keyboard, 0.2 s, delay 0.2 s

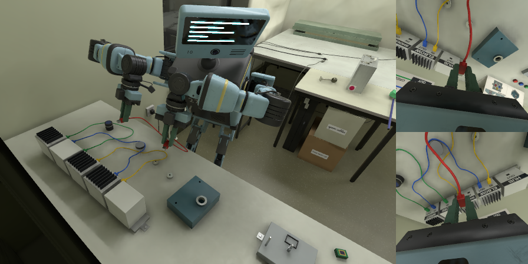R -261 501 692, -23 93 -29, 65 -8 -75, 16. L -73 497 557, -19 93 -31, 93 7 -36, 16. Base. Camera 729, 4 62 78, 100 -7 0

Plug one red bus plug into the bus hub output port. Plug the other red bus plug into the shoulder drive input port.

R> a13 f39 s22 q4 x16 L> a17 f39 s19 e4 x16
